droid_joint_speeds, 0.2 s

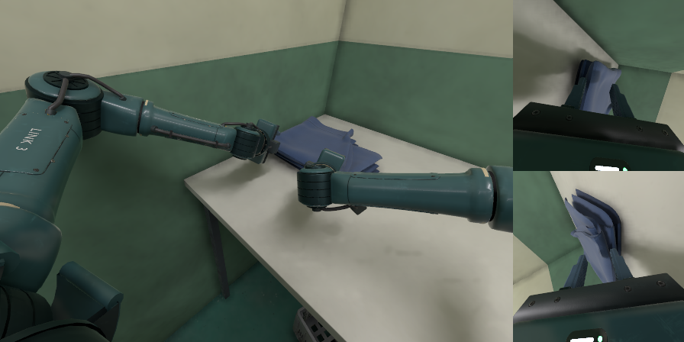R joints 96 0 -110 88 -149 78 26, 589 66 871, 90 -1 -44, -43 17 -88, 43. L joints 104 46 -122 98 21 -45 -3, 660 248 875, 90 2 -44, 44 -18 88, 44. Torso joints 264. Base. Head 26 37. Camera 107 38 1206, 72 35 -60, 43 -90 0

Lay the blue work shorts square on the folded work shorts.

[0.07, -0.02, -0.04, 0.17, 0.05, 0.11, 0.12, 0.61, 0.03, 0.10, 0.00, 0.20, -0.05, -0.10, 0.02, 0.60, -0.001, 0.000, 0.000, 0.00, 0.00, 0.00]
